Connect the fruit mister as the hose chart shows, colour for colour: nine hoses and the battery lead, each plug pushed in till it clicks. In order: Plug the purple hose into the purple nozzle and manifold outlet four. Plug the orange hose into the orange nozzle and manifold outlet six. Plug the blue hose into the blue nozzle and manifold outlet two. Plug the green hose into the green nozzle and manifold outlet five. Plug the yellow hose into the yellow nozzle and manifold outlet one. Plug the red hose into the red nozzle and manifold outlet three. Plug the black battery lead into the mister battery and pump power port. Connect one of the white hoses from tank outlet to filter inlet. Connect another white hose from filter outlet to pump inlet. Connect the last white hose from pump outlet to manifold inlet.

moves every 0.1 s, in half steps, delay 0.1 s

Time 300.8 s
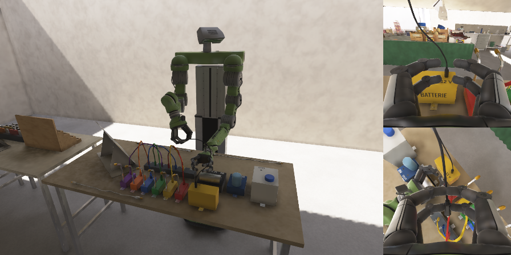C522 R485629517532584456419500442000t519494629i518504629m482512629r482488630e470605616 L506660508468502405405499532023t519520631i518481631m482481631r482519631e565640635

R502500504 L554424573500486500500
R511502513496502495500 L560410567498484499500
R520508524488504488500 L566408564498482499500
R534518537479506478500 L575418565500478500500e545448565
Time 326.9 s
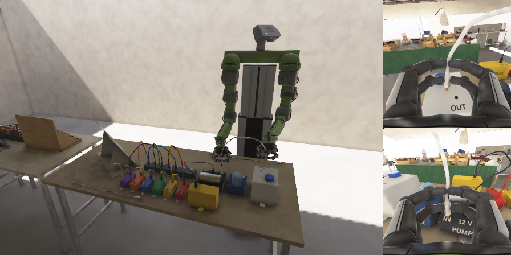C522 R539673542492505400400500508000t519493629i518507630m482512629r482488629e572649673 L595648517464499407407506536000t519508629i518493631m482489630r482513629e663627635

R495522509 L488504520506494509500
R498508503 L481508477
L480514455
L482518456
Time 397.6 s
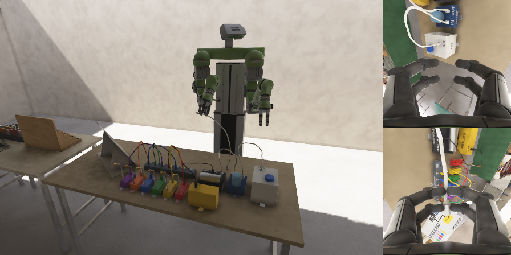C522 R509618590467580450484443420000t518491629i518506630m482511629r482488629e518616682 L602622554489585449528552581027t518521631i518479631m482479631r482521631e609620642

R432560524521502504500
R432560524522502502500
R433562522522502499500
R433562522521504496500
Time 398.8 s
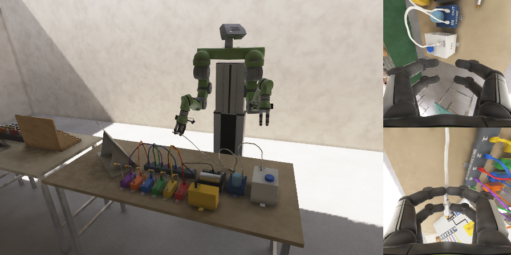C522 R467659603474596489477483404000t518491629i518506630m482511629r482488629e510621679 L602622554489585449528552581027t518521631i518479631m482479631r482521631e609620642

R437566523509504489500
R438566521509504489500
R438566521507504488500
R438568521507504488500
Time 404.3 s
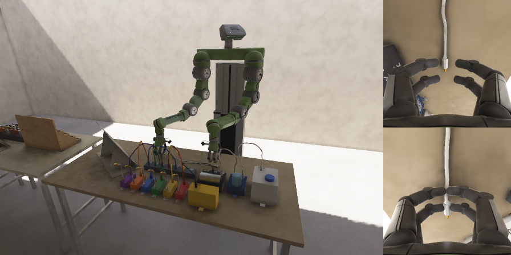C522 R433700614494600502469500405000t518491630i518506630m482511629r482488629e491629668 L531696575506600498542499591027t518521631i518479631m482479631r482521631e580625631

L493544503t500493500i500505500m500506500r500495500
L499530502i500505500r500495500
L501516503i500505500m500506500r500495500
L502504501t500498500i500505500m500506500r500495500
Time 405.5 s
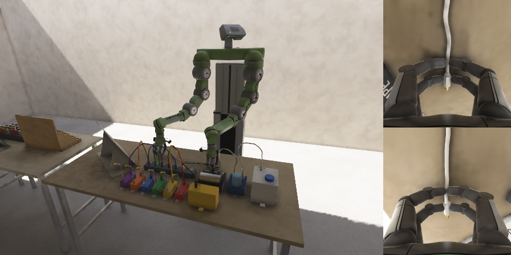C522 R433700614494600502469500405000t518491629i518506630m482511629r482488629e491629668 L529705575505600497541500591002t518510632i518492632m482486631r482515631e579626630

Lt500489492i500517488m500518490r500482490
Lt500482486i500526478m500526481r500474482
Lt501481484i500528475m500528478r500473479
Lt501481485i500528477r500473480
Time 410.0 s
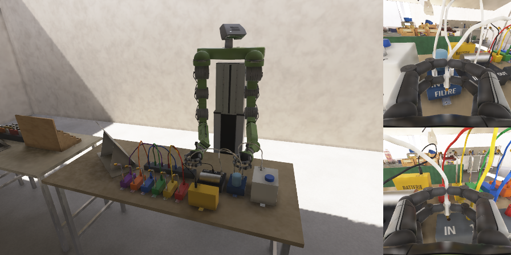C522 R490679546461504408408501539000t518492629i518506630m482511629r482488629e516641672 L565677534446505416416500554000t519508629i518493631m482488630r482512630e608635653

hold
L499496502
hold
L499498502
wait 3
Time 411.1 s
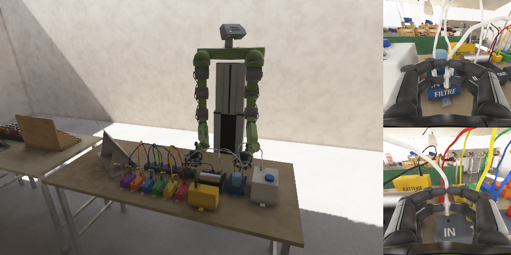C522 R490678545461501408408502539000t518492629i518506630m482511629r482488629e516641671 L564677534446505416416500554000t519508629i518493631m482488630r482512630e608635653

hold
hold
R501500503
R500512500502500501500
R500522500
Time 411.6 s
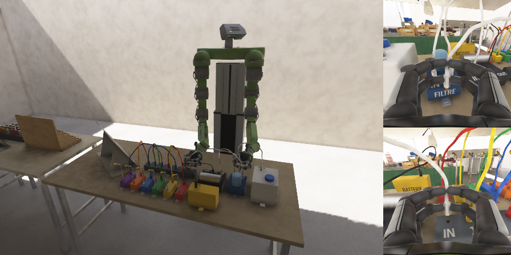C522 R489679545461501408408502539000t518492629i518506630m482511629r482488629e516641670 L564677534446505416416500554000t519508629i518493631m482488630r482512630e608635653

R499522502503500499500
R499516502
R499512502
R501514503
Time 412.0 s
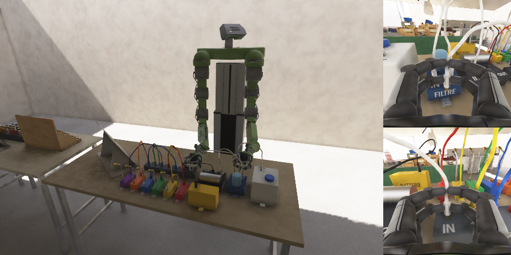C522 R489683545461502408408502539000t518492629i518506630m482511629r482488629e515641668 L564677534446505416416500554000t519508629i518493631m482488630r482512630e608635653

R501518503
R501520503r500527481
R501518503502498501500
R500522504
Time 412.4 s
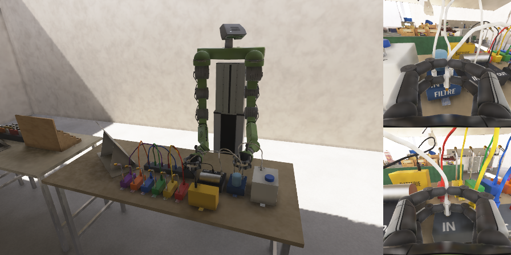C522 R489684545461502408408501539000t518492629i518506630m482512629r482488629e515640666 L564677534446505416416500554000t519508629i518493631m482488630r482512630e608635653

R500524504503500499500
R499524506505500499500
R499526506
R500524504505498499500
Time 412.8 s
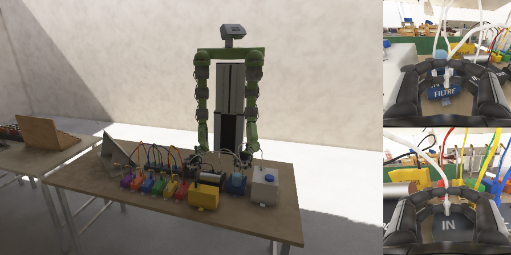C522 R489686545461503408408501539000t518492629i518506630m482511629r482488629e515640665 L565677534446505416416500554000t519508629i518493631m482488630r482512630e608635653

R500522504
R500524504
R501524505504500500500
hold
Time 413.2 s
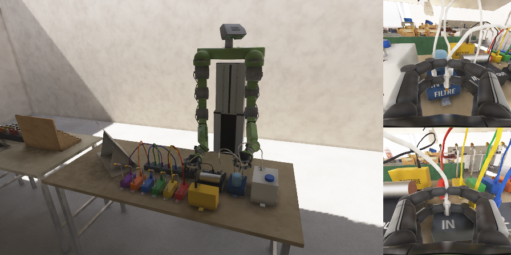C522 R489686545462505408408501538000t518492629i518506630m482512629r482488629e515640666 L565677535446505416416500554000t519507629i518493631m482488630r482512630e608635653

hold
hold
R500518507t500515489i500475481m500476484r500525484
R500514507t500507494i500488490m500486492r500515492
R500512504t500496500i500504499m500500499r500501500
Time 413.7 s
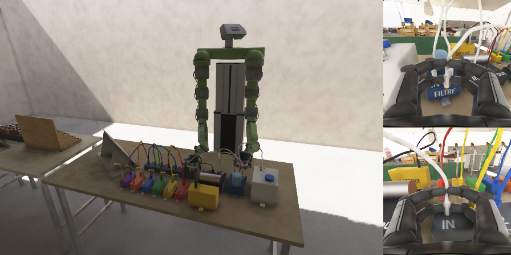C522 R489686545462505408408501538000t518492629i518506630m482511629r482488629e515640666 L565677534446505416416500554000t519507629i518493631m482488630r482512630e608635653

R502512508t501492501i500510500m500505501r500496501 L499502502
R508506521t501491502i500511501m500505502r500495502 L496512514
R514496539t500494501i500510501m500504502 L490526529499498502500
R521478555t500499501i500504501m500502501 L481540547499496502500
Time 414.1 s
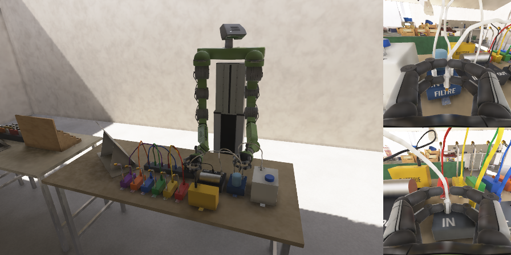C522 R490687547462507408408500538016t519483631i518515630m482516630r482484631e516642672 L564679535447505416416500554000t519507629i518493631m482488630r482512630e608636654

R518472570t500499500i500502500m500502500r500498500 L472540553497494501500
R493474580497506501500t500496500i500503500m500504500r500496500 L458528547497494501500
R460480585497512501500 L441506527497494501500
R431490582499522502500 L426474495497492501500
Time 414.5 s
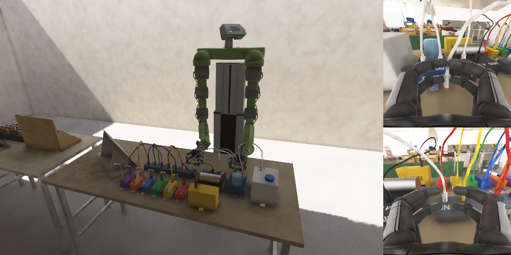C522 R491682562460506409409500541023t519481631i518519631m482519631r482481631e516643689 L557686545450504413413500550000t519507629i518493631m482488630r482512630e608639658

R416496580499528502500 L415448470497492501500
R415496575499532502500 L407444464496492502500
R420498573499532502500 L404456477499492502500
R433496564499526502500 L408464512499492502500
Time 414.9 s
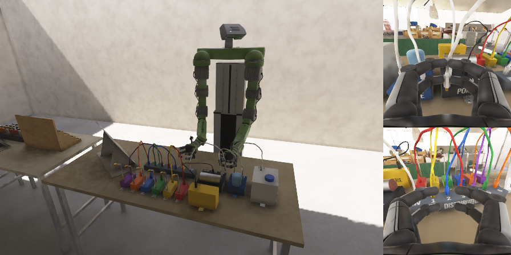C522 R476682576446507416416500555026t518479631i518521631m482521631r482479631e516643697 L542678540454501411411501546000t519508629i518493631m482488630r482512630e605639653

R443496555499522502500 L419466549497492501500i500528475
R454496545500516500500 L431472563
R466496533500512500500 L438474549500496500500
R480498521 L449488504500496500500
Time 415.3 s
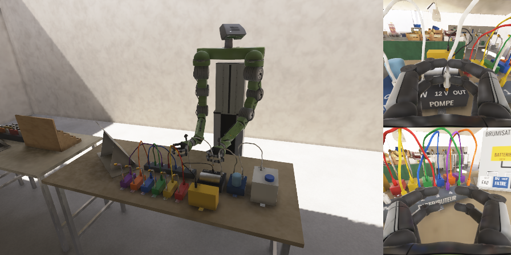C522 R463681587433506426425500567026t518479631i518521631m482521631r482479631e518642702 L524671546459500409409501541000t519508629i518493632m482488630r482512630e599635650

L458502461
R497502501 L472518443
L478528451
L488530469
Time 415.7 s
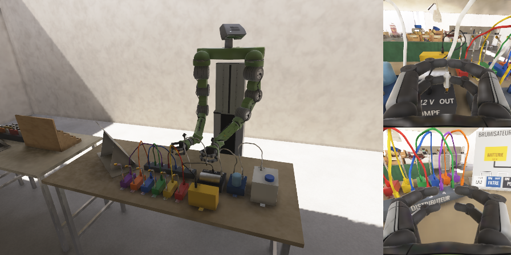C522 R460681590431506428427499569026t518479631i518521631m482521631r482479631e518642703 L515671542461499408408501539000t519508629i518493632m482488630r482512630e590634644

L494522482
hold
L501502498
hold
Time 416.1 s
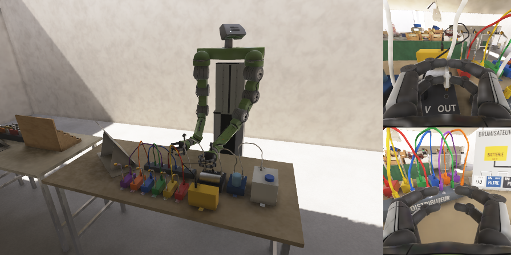C522 R460681590431506428427499569026t518479631i518521631m482521631r482479631e518642703 L513675537461499408408501539000t519508629i518493632m482488630r482512630e585634638

L502500501
hold
R502498501
hold
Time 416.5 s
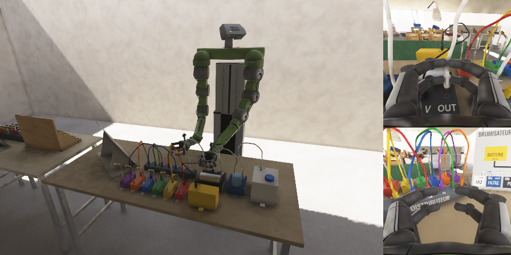C522 R460681590431506428427499569026t518479631i518521631m482521631r482479631e518642703 L513676537461500408408501539000t519508629i518493632m482488630r482512630e585634638

L503498502
hold
hold
hold
L501502503
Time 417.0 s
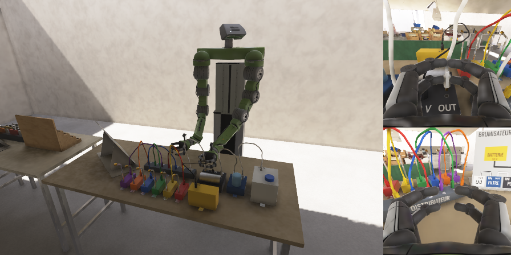C522 R460681590431506428427499569026t518479631i518521631m482521631r482479631e518642703 L513676537461500408408501539000t519508629i518493632m482488630r482512630e585634638

L503510507
L503516507497500501500
L502514504
L502512501
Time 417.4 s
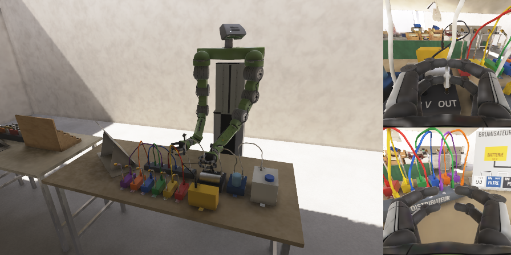C522 R460681590431506428427499569026t518479631i518521631m482521631r482479631e518642703 L513679538461499408408501539000t519508629i518493632m482488630r482512630e584634637

L502512501
L502512501
L502514501
L502516501
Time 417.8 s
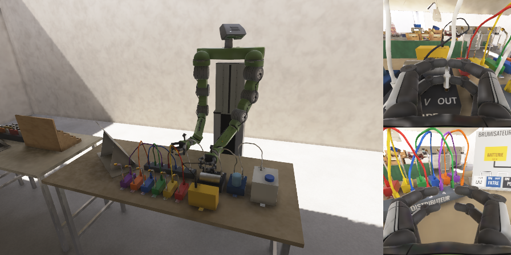C522 R460681590431506428427499569026t518479631i518521631m482521631r482479631e518642703 L513680538461498408408501539000t519508629i518493632m482488630r482512630e583634636

L502518501
L502516501
L503518502503502499500
L503520502
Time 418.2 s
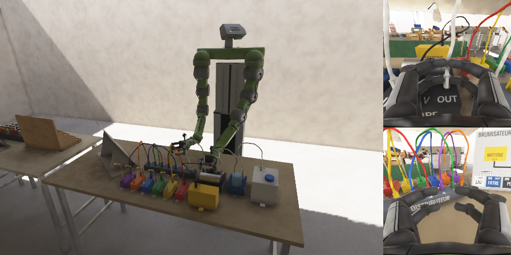C522 R460681590431506428427499569026t518479631i518521631m482521631r482479631e518642702 L513682538461498408408501539000t519508629i518493632m482488630r482512630e581633634

L503522502502500497500
L505524503
L504524505
hold
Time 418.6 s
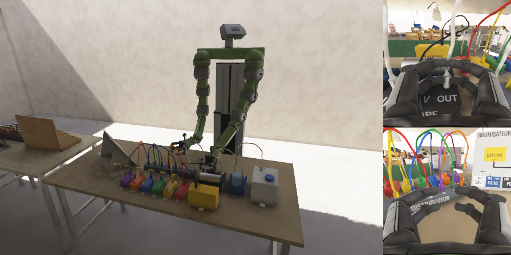C522 R460681590431506428427499569026t518479631i518521631m482521631r482479631e518642702 L513683538461499408408501539000t519508629i518493632m482488630r482512630e580633634

L503516502
hold
hold
L503512502t500485490i500526478m500525482r500476483
L503506502t500494495i500513488m500515491r500486491
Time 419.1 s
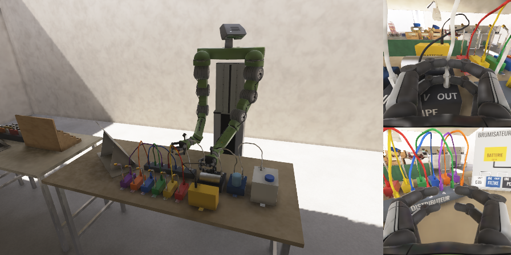C522 R460681590431506428427499569026t518479631i518521631m482521631r482479631e518642702 L513683538461499408408501539000t519508629i518493632m482488630r482512630e581633634

L503504502t500505501i500497497m500501499r500499499
Rt500498500i500502500m500502500r500498500 L504504505t500509502i500491499m500495501r500505501
Rt500493501i500507500m500507500r500493500 L510500518t499509503i500490499m500495501r500505501
Rt500494501 L517490534i500492500m500495501r500504501
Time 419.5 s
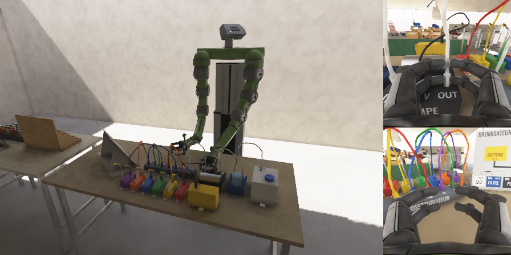C522 R460681590431506428427499569031t518476631i518523631m482523631r482477631e518642702 L514684539461500408408501539014t519515630i518486630m482485631r482515630e583634636

Rt500496500 L525476555t500502500i500497500m500498500r500502500
L530466570t500501500i500499500m500499500
L535462577t500506500i500494500m500494500r500506500
L535460577t500511501i500490500m500489500r500511500
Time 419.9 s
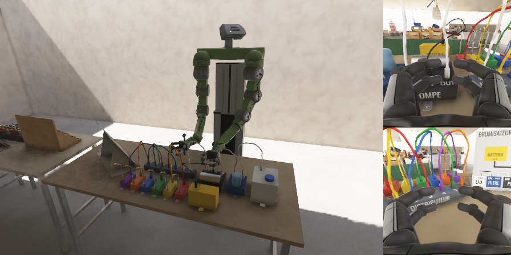C522 R460681590431506428427499569039t518472631i518528631m482528631r482472631e518642703 L518679550460501408408501540019t518518631i518482630m482483631r482517631e592636646

L532462571
L528464562i500494500
L521470550499500502500t500501500
L517478538t500500499
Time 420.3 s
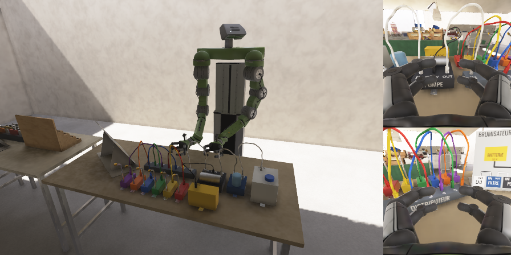C522 R460681590431506428427499569039t518472631i518528631m482528631r482472631e518642702 L525671565460501408408501540040t518528632i518472630m482472631r482528631e607635659

L510488522
hold
hold
hold
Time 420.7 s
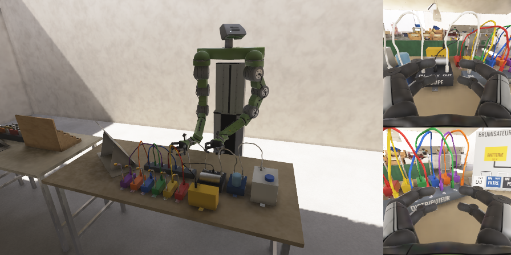C522 R460681590431506428427499569039t518472631i518528631m482528631r482472631e518642702 L526670568460500408408501540040t518528631i518472630m482472631r482528631e610634660

hold
L501498503
hold
hold
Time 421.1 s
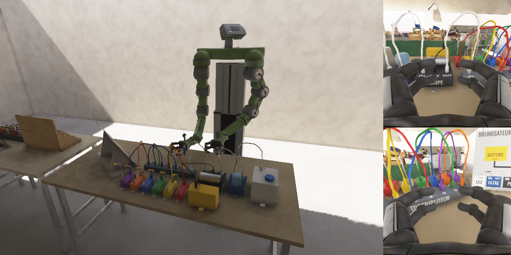C522 R460681590431506428427499569039t518472631i518528631m482528631r482472631e518642702 L526670568460500408408501540040t518528631i518472630m482472631r482528631e609634660

hold
hold
hold
hold
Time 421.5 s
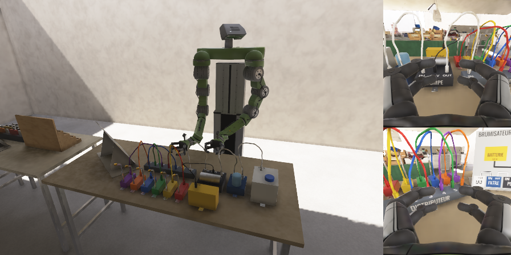C522 R460681590431506428427499569039t518472631i518528631m482528631r482472631e518642702 L526670568460500408408501540040t518528631i518472630m482472631r482528631e609634660

done
